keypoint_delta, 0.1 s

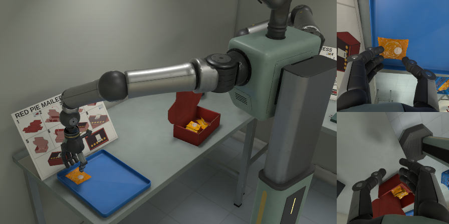R 380 917 1671, 0 99 -16, 39 -15 -91, 30, tips 0 -25 145, 23 23 147, 0 23 146, -23 23 147. L -353 982 1169, 0 100 0, 76 0 -64, 41, tips 0 30 145, 23 -28 146, 0 -29 146, -23 -29 147. Base. Camera 1051, 1 52 85, 100 -2 0

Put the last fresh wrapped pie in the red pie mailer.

R500500500500500500500500500t500499500m500500500r500500500 L501514501503501498496501504t500501500i500500500m500500500r500500500 B500500500
